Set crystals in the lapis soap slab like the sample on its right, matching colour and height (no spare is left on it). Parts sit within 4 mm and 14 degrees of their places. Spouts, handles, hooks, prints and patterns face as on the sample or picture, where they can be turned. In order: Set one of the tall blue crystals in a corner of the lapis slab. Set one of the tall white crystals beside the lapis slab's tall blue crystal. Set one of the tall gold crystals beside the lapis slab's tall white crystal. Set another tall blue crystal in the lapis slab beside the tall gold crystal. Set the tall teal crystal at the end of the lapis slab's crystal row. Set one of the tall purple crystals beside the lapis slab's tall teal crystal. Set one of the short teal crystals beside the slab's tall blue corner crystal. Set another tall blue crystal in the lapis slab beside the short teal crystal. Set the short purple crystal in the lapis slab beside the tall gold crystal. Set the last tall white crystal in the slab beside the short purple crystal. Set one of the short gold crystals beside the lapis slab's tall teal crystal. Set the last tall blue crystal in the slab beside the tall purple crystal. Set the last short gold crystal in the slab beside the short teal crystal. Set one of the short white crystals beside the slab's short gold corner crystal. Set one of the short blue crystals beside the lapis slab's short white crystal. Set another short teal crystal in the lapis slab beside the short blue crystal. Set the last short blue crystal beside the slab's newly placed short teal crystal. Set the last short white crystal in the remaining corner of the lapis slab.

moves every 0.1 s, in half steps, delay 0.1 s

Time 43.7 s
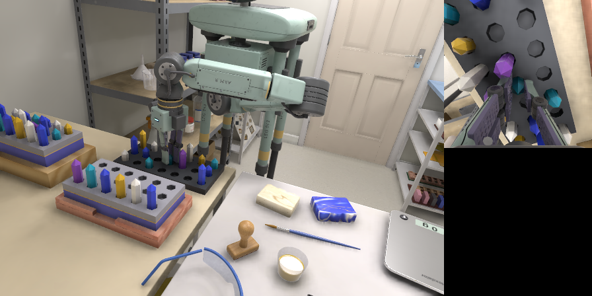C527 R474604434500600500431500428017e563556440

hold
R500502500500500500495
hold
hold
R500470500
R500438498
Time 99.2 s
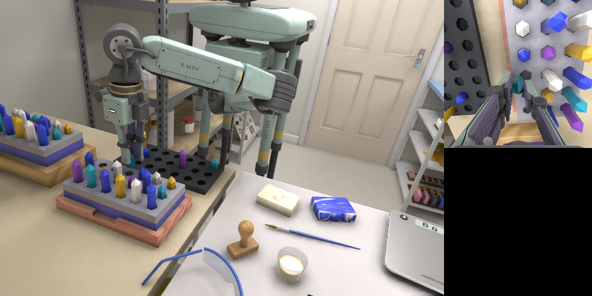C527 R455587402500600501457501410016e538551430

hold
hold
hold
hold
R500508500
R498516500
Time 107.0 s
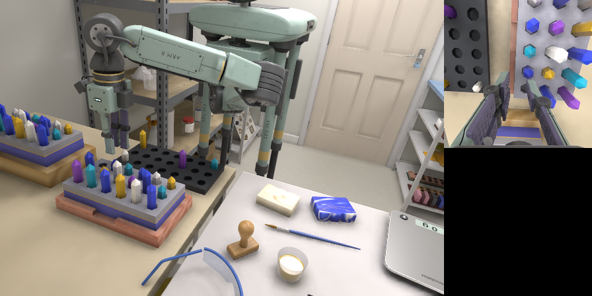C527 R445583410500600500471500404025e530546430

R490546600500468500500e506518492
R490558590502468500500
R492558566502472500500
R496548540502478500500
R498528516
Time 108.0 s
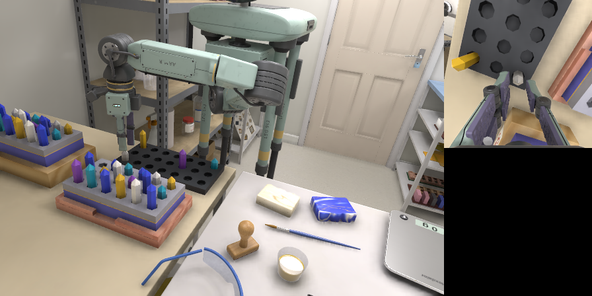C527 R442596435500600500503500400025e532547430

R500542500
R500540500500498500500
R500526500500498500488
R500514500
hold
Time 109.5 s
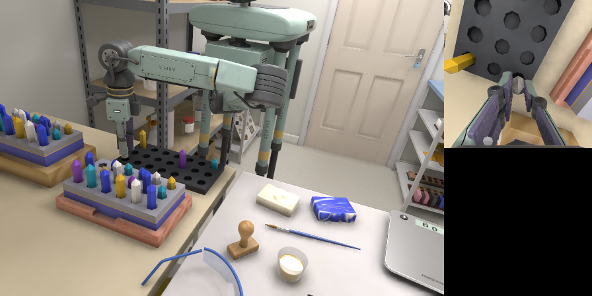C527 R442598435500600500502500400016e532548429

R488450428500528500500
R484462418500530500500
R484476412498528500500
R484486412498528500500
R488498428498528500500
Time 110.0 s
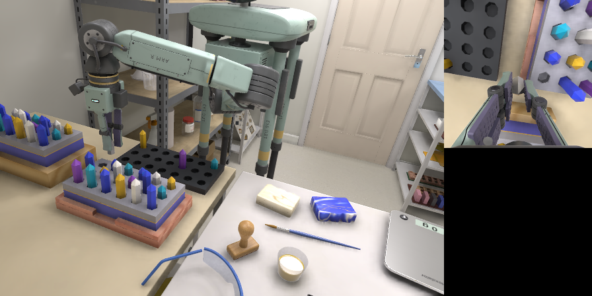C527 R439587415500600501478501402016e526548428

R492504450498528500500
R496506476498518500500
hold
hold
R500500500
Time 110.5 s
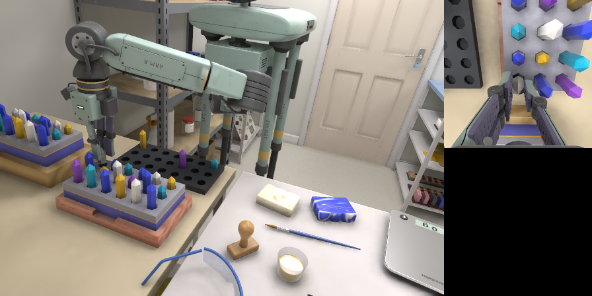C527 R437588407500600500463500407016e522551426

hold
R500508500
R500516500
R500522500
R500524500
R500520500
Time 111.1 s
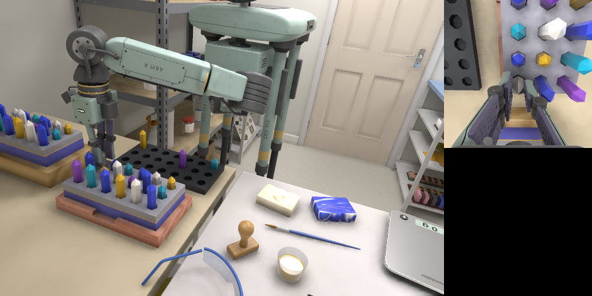C527 R437590407500600500463500407016e522552426

R500512500500500500510
R500504500500500500504
hold
hold
hold
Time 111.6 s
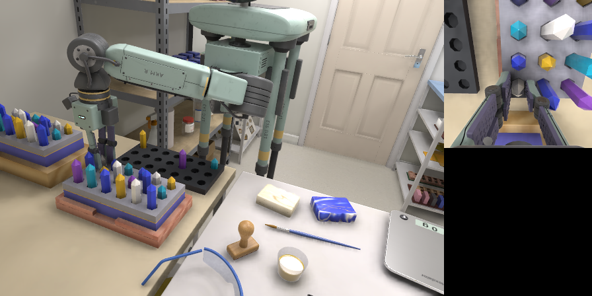C527 R437593407500600500463500407021e523554425

hold
hold
R500470500
R500440502
R506416518
R516414538500500500540
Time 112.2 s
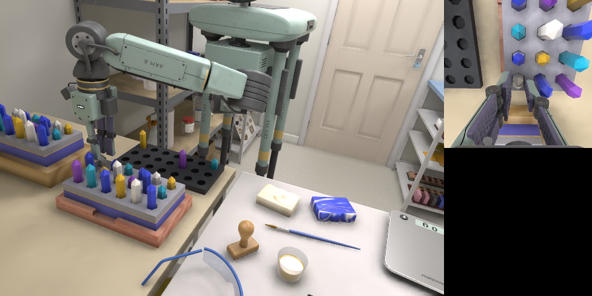C527 R437586407500600500463500407021e522551426

R526426564500500500540
R534452580500500500540
R532474578500500500540
R526488562502500500537
R514496534
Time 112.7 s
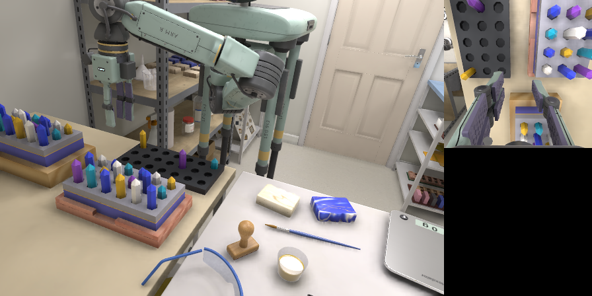C527 R444571424499600499463499407046e528542431

hold
R500502502
hold
hold
hold
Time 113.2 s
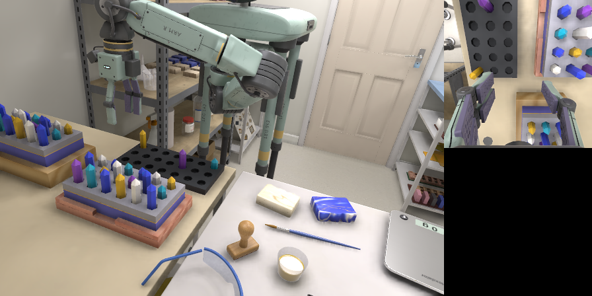C527 R445571427500600500463500407070e530542432

hold
hold
hold
hold
hold
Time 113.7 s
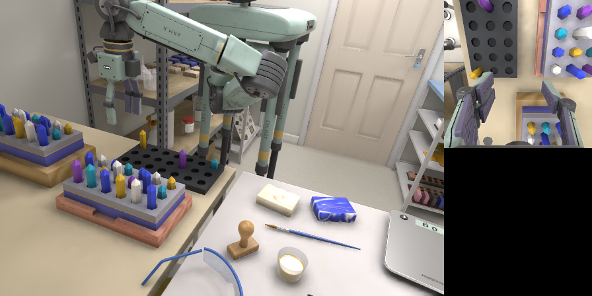C527 R445571427500600501463500407070e530542432

hold
hold
hold
hold
hold
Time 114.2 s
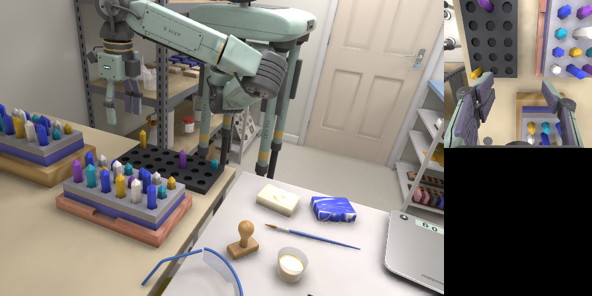C527 R445571427500600501463500407070e530542432

done
